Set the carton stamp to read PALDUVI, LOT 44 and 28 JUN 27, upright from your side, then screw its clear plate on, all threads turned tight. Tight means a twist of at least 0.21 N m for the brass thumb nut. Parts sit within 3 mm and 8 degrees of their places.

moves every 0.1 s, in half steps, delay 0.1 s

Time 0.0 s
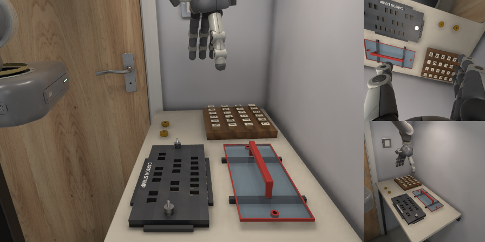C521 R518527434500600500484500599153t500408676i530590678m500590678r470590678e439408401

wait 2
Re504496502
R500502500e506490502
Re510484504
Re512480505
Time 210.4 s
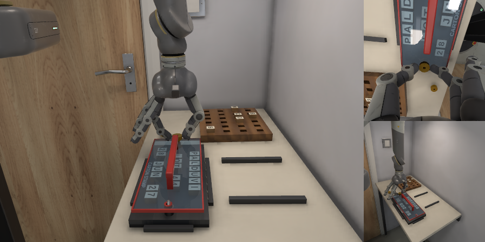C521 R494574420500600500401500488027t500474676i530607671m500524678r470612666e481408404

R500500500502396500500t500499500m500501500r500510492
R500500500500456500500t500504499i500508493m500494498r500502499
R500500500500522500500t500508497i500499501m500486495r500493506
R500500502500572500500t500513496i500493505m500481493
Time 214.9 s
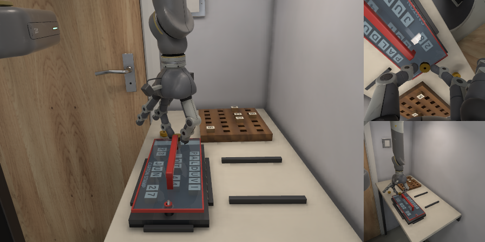C521 R495574419500600500415500553030t500473676i530623658m500525678r470622659e480408407

R500500500500384500500e509502476
R500500500500386500500
R500500500500386500500t500505500m500496500
R500500500500386500500
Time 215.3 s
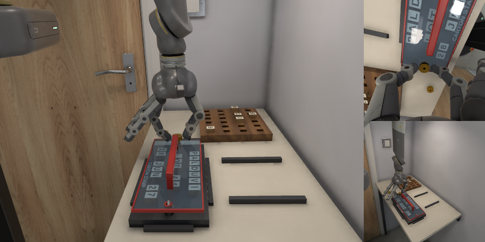C521 R494574419500600500403500477030t500473676i530624657m500525678r470624657e481408402

R500500500500424500500t500501500m500496500
R500500500500490500500t500499500m500495500
R498500500500550500500e493496522
R500500500500592500500t500507498i500499501m500494498r500499501
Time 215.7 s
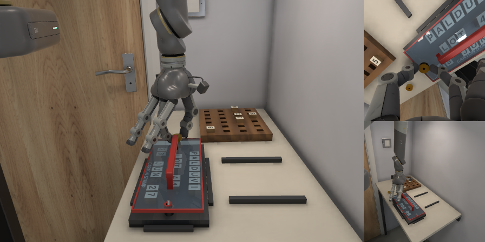C521 R495574419500600500427500431024t500474676i530624657m500522678r470624657e483410397

R500500500500612500500t500513496i500493506m500488495r500493506
R502500500500616500500t500517494m500481492
R500500500500616500500t500515495i500492506r500492506
R500498500500616500500i500492506m500480492r500492506
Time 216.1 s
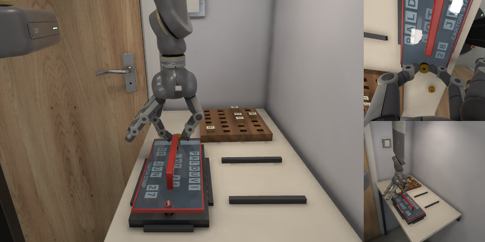C521 R494574419500600500400500504021t500476676i530620661m500521678r470620661e481409404

R500498500500602500500t500507498i500498502m500489497r500498502
R502498500500584500500t500499500i500504497m500499500r500504497
R502498500500530500500t500498500m500501500
R502500500500450500500t500497500m500502500
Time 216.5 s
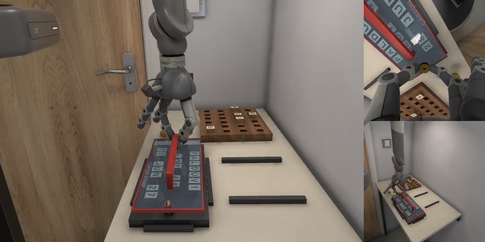C521 R494574419500600500433500574022t500476676i530616664m500522678r470616664e479408408

R500500500500398500500t500497500m500502500
R500500498500384500500e505500486
R500500498500382500500m500501499
R498500500500384500500
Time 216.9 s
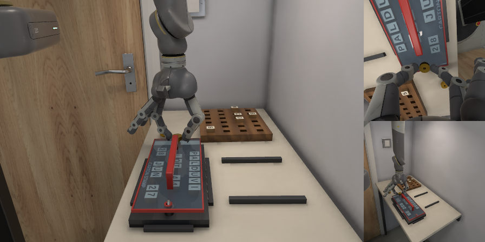C521 R495574419500600500403500522028t500473676i530619662m500525679r470619661e480408405

R500500500500386500500t500505500i500506495m500494500r500505495
R500500500500386500500m500495500
R500500500502422500500t500502500
R498500500502490500500t500503499i500501499m500497499r500502499
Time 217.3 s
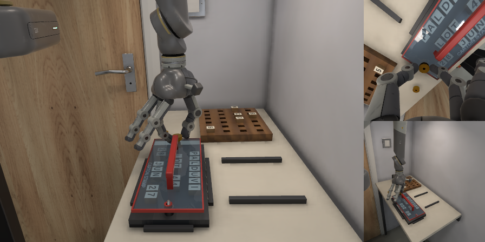C521 R495574419500600499422499437025t500474676i530623658m500522678r470622658e483409398

R498500500500550500500t500508497i500496504m500489496r500499502
R500500502500592500500t500513495i500493506m500482493r500494505
R500500500500612500500t500514495i500493506m500481492r500493506
R500498500500616500500t500514495i500492506m500480492r500493506
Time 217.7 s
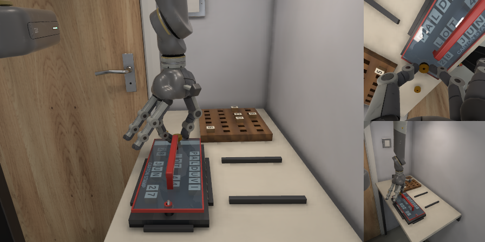C521 R494574419500600500408500460022t500476676i530622660m500520678r470623659e482409400

R500498500500616500500i500492506r500492506
R502498500498614500500i500492506r500492506
R502498500498604500500t500507498i500499501m500490497r500498501
R502498500500584500500t500499500i500505497m500499500r500506496
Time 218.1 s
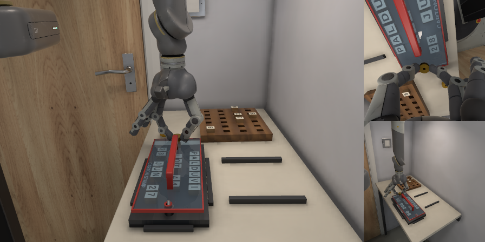C521 R494574419500600500412500547021t500477675i530612667m500520678r470613666e480408407

R502498500500528500500t500498500m500501500
R502498500500450500500t500497500m500502500
R502500500500398500500t500497500i500502498m500502499
R500500498500384500500
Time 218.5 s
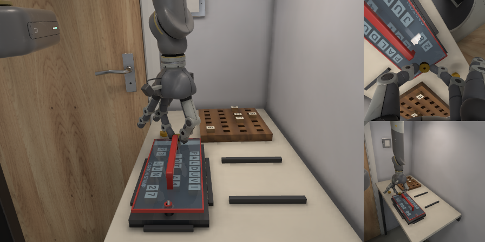C521 R494574419500600500422500562025t500475676i530616665m500523678r470619662e479408407

R498500498500384500500t500499500i500501499
R498500498500386500500
R500500500502386500500t500505500i500511491m500496500r500506495e509504470
R500500500502388500500
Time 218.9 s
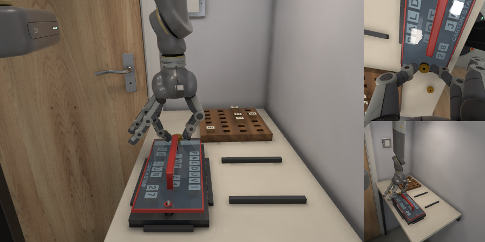C521 R494574419500600500403500477028t500473676i530613666m500524678r470619662e482409401

R500500500500422500500t500501500
R500500500500486500500t500501499m500501500
R498500500500544500500t500505498i500500499m500494498r500499500
R498500500500588500500t500511496i500496504m500486495r500496504
